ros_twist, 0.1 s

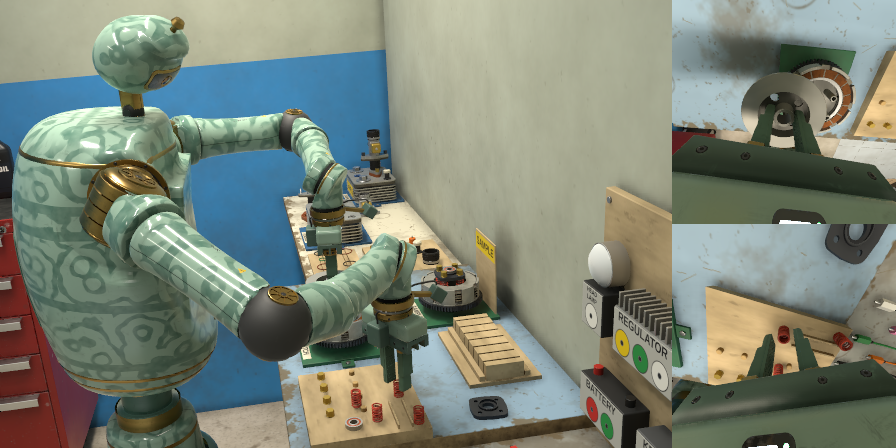R 449 -244 894, 1 1 -100, 49 -87 0, 27. L 388 55 962, 0 1 -100, -14 -99 -1, 26. Base. Camera 242 -1300 1519, 11 94 -31, 99 -14 -7

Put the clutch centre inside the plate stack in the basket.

right_twist: {linear: {x: 0.000, y: 0.000, z: 0.000}, angular: {x: 0.00, y: 0.00, z: 0.00}}
right_gripper: {position: 0.027}
left_twist: {linear: {x: 0.002, y: -0.149, z: -0.009}, angular: {x: 0.01, y: -0.02, z: 0.33}}
left_gripper: {position: 0.016}
cmd_vel: {linear: {x: 0.000, y: 0.000}, angular: {z: 0.00}}
